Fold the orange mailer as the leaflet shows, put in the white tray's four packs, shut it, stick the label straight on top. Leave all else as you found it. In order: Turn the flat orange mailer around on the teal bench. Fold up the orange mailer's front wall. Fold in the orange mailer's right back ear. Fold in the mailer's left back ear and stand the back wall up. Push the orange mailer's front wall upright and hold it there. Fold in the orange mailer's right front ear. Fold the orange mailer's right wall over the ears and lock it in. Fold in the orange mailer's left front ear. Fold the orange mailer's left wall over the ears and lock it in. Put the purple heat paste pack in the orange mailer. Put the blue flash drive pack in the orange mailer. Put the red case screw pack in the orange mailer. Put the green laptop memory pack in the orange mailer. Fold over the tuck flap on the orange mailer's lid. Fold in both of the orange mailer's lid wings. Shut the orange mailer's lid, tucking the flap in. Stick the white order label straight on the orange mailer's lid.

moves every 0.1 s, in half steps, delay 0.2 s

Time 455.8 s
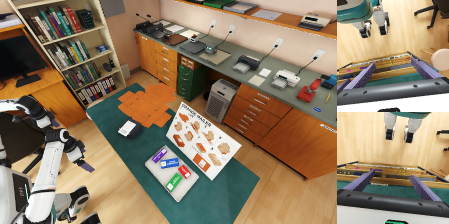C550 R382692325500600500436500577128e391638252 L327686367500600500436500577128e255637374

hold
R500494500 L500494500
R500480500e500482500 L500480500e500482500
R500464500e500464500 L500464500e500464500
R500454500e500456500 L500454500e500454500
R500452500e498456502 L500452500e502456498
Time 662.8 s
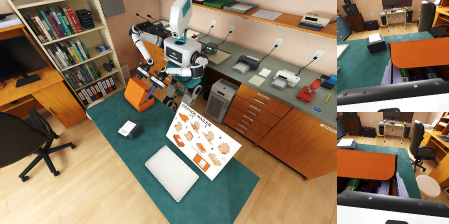C550 R414704500436553445436503577016e423625588 L449704461438553442430497572002e545639456

R530494536507498490497
R517492539509498489496e499478542 L500502498
R497488540511498483500e494478566
R481486539513496479500e491484584
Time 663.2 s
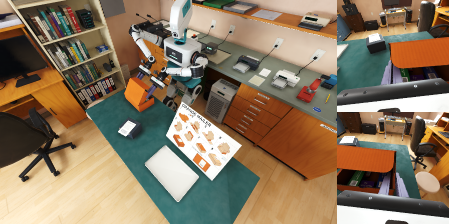C550 R420703507440559446435504576016e422622594 L449704461438553442430497572002e545640456

R476478525514496475500e487498579
R475468508516496475497e486508561
R471450488520494469500e494504536
R468436474522494465500
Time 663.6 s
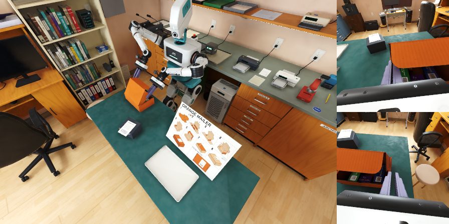C550 R415698512453574451434507575008e420621610 L449704461438553442430497572002e545640456

R472432464520494463500
R482442463520492465500
R494458462518492471500
R507472456514494475491
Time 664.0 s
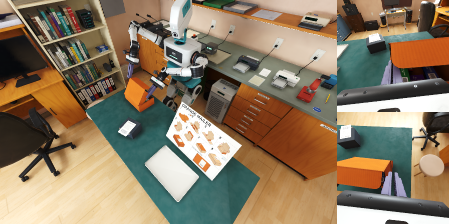C550 R409684506477590463434513574008e420621606 L449704461438553442430497572002e545639456

R522482439514496475500
R535490426516496475500
R541496427516496477500
R536498438513496479500
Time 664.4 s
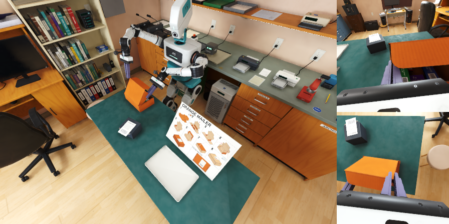C550 R415679491500597476433518572000e424624585 L449704461438553442430497572002e545640456

R529502454509498485500
R526512470503500492500
R523520481500500498500
R521526487
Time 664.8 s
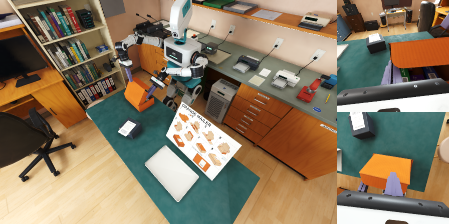C550 R422680483510598482434520572000e433630567 L449704461438553442430497572002e545639456

R519524491 L500500500500498500514
R510514499
L508500507
L523498520500500500500
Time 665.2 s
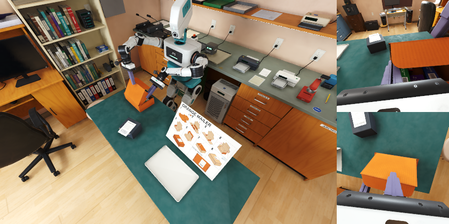C550 R425684481510598481434520572000e433631567 L449704461438553442430497571002e545640456

L539494543502502500511e508490501
L554492564504502498500e504482504
L553492574506504496494e500484504
L541492571508504497500e494484506
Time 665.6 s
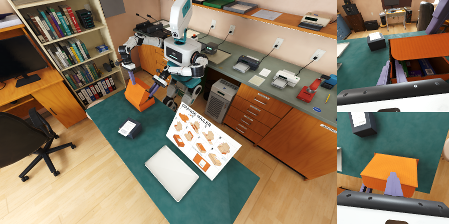C550 R426685481510598481434520572000e433631567 L457703470438554443431496572013e546638457

L524492560508504497500
L503488550508504497500
R502506502 L479482549508504497497
R506512506 L454474555510506497500e460478525
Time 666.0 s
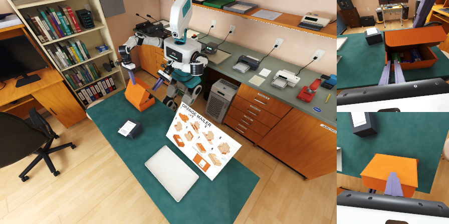C550 R426685481510598481434521572000e433631567 L463701483437558449433493574010e543635459

R511522511 L442470558510508497495
R513530513 L442468554510508497500
R513534511 L451474547508506497500
R511534511 L462480536506504498500
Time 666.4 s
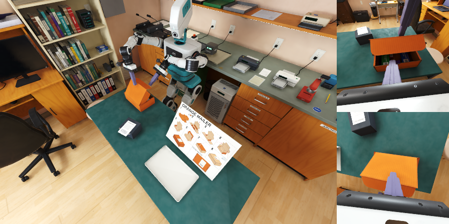C550 R428688483510598481434521572000e430631570 L452695495437564456436490576000e534631464

R509528509 L476488523504504498500
R506520506 L491494509504502500500
R504512502
hold
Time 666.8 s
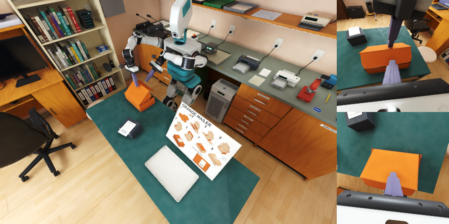C550 R430694485510598481434521572000e427632573 L447692501437566460438488577000e530630467

hold
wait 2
L490516493500498500500e492502503
L481532489
R502502502 L479540487
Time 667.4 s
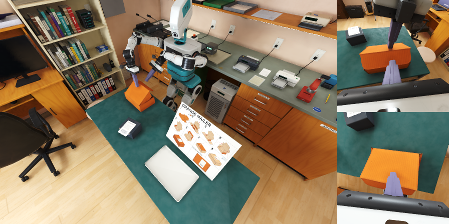C550 R430694486510598481434520572000e427632573 L447692500436566460438487577000e530631467

R504502506500498500500 L483538485
R504502506 L487528487
L491520491
R502502502 L493518491
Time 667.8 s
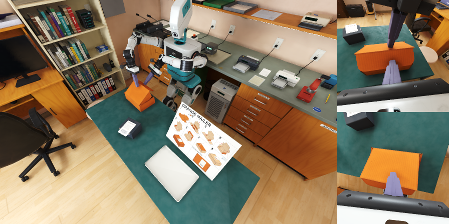C550 R430694486510598481433520572000e427631574 L442700497437566459437487577000e528635466

R502504502 L493518491
R502504500 L491516489
R502504500 L491512491
R504508502 L494510494
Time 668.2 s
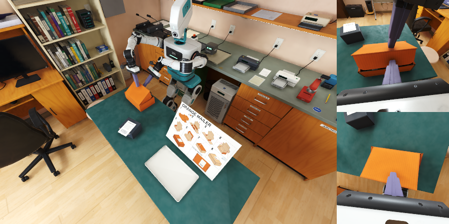C550 R431695487510598481433520572000e426631574 L440704496437566459437487577000e527638466

R506512506 L498512500
R507516509e497498508 L500514502
R509520509e497498508 L502514502e494500506
R508520507 L504512502
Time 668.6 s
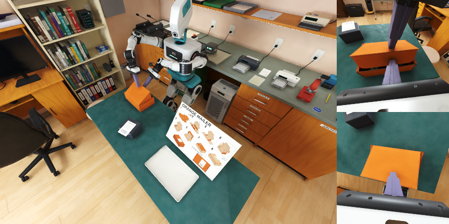C550 R432697487510598481433521572000e426631576 L440706495437566460437487577000e526639466

R508518507 L502508502
hold
L500500500
R502504502
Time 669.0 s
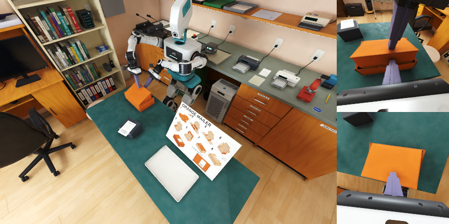C550 R433700488510598481433521572000e425631577 L441709496437566460437487577000e526640466

hold
hold
R502508504 L510494501
R502512504500502498500 L524488502
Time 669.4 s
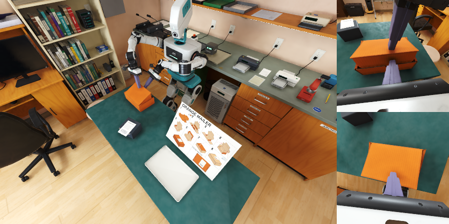C550 R433700489510598481433521572000e425632576 L441709496437566460437487577000e526639466

R502518506 L538482498
R504524506 L543476487
R506530506 L544476471
R504532504 L543478459
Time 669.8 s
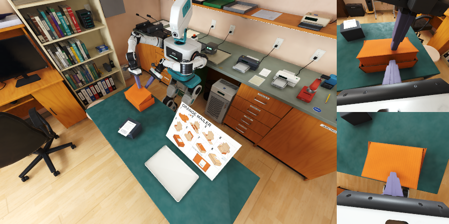C550 R434703489511598481434521572000e424633578 L447705495437566460437487577000e531637463

R504532504 L541478455e568484478
R502528502 L539478456
R502522502 L535480460
R500518502 L530482464
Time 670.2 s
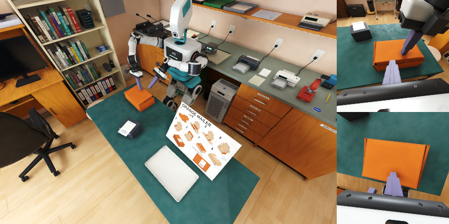C550 R435709490510598481434521572000e423635578 L456700487437566459437487577000e546635458

R500516500 L524486471
R500512500 L517490479
R500506500 L511494491
hold
